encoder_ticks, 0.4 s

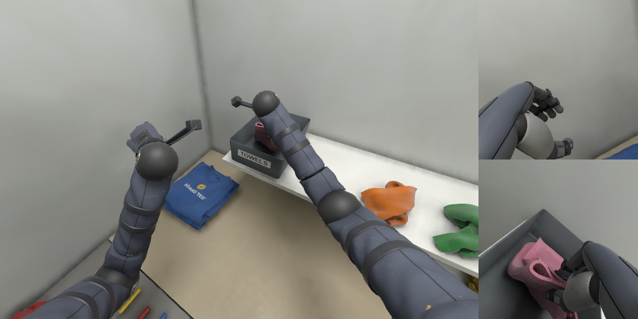R joints 59 3 -34 74 -6 -96 51, 713 -121 458, 16 -8 -98, 87 -46 18, 2, tips 16 32 125, 21 49 125, 8 50 126, -12 47 121, -28 88 110. L joints 31 11 -22 127 148 101 -124, 565 231 520, 60 9 -79, -53 -69 -49, 41, tips 15 -19 124, 21 -74 125, 4 -74 125, -13 -75 121, -27 -77 109. Torso joints 939. Base. Head 0 43. Camera 133 0 856, 73 0 -68, 0 -100 0
2719,2079,1660,2887,1977,961,2632,2,16,32,125,21,49,125,8,50,126,-12,47,121,-28,88,110,2396,2172,1796,3492,3733,3198,643,41,15,-19,124,21,-74,125,4,-74,125,-13,-75,121,-27,-77,109,939,0,0,2048,2047,2536

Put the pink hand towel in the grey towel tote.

2705,2072,1670,2884,1992,947,2631,0,20,71,107,19,31,117,5,37,120,-12,47,121,-28,88,110,2396,2171,1796,3492,3732,3198,643,41,16,-18,124,21,-75,126,4,-74,125,-13,-75,121,-27,-77,109,939,0,0,2048,2049,2537
